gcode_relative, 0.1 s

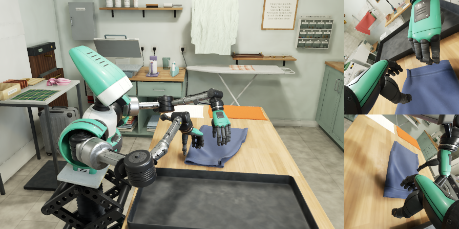R 469 23 241, 1 -1 -100, 50 86 0, 70, tips 15 4 125, 21 90 125, 4 90 126, -12 90 122, -28 90 109. L 599 98 259, 1 0 -100, -25 97 0, 71, tips 15 -4 125, 21 -90 125, 4 -89 125, -12 -90 122, -28 -92 108. Base. Camera 481 -1167 879, -7 93 -37, 100 8 0

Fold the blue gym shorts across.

T1 G91 G1 X0.3 Y4.1 Z-0.5
T2 G91 G1 X0.0 Y0.0 Z0.0 A0.0 B0.0 C0.0 S70.9
M100 (base) -0.5 -4.5 0.0
